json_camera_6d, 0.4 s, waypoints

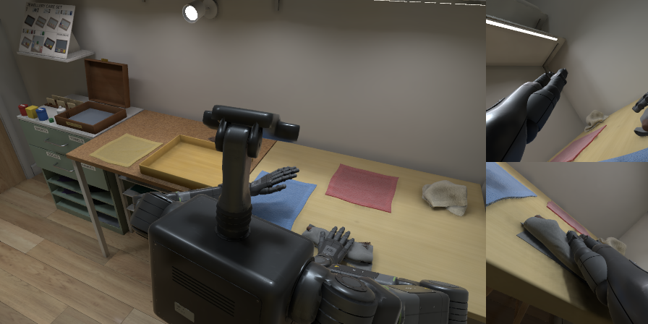R 293 324 1140, 26 53 81, 46 -80 38, 30, tips 55 104 74, 27 144 97, 4 154 102, -18 145 97, -40 123 85. L 162 121 1235, 90 39 19, -43 74 52, 30, tips 56 -104 74, 27 -144 97, 4 -154 102, -17 -145 97, -40 -122 86. Base. Camera 1602, -1 -84 -54
{"right": {"position": [0.293, 0.324, 1.140], "rotation": [-0.848, -0.277, 0.452, 0.464, -0.800, 0.380], "gripper": 0.030, "thumb": [0.055, 0.104, 0.074], "index": [0.027, 0.144, 0.097], "middle": [0.004, 0.154, 0.102], "ring": [-0.018, 0.145, 0.097], "little": [-0.040, 0.123, 0.085]}, "left": {"position": [0.162, 0.121, 1.235], "rotation": [-0.065, 0.547, -0.834, -0.428, 0.740, 0.519], "gripper": 0.030, "thumb": [0.056, -0.104, 0.074], "index": [0.027, -0.144, 0.097], "middle": [0.004, -0.154, 0.102], "ring": [-0.017, -0.145, 0.097], "little": [-0.040, -0.122, 0.086]}, "base": [0.000, 0.000, 0.000]}

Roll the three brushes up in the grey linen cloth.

{"right": {"position": [0.302, 0.317, 1.152], "rotation": [-0.848, -0.277, 0.452, 0.464, -0.801, 0.380], "gripper": 0.029, "thumb": [0.056, 0.104, 0.074], "index": [0.027, 0.144, 0.097], "middle": [0.004, 0.154, 0.102], "ring": [-0.018, 0.144, 0.097], "little": [-0.040, 0.124, 0.084]}, "left": {"position": [0.162, 0.121, 1.235], "rotation": [-0.065, 0.549, -0.833, -0.430, 0.738, 0.520], "gripper": 0.030, "thumb": [0.056, -0.104, 0.074], "index": [0.027, -0.144, 0.096], "middle": [0.004, -0.154, 0.102], "ring": [-0.017, -0.145, 0.097], "little": [-0.040, -0.122, 0.086]}, "base": [0.000, 0.000, 0.000]}
